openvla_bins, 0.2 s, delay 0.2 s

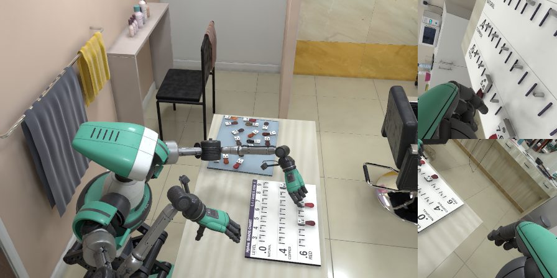R 25 300 1284, 3 79 61, 99 -9 6, 96, tips 15 -12 123, 21 106 124, 4 106 125, -13 107 122, -28 104 102. L 394 260 1791, 52 71 47, 11 -60 79, 34, tips 15 -15 124, 15 -84 124, 6 -43 73, -10 -41 64, -21 -39 58. Base. Camera 2191, -2 -79 -61

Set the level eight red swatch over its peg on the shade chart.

128 128 128 128 128 128 255 128 128 128 128 128 128 128 128 128 128 128 128 128 128 128 112 110 140 128 102 131 79 128 128 128 128 128 128 128 128 128 128 129 129 128 128 128 128 128 128
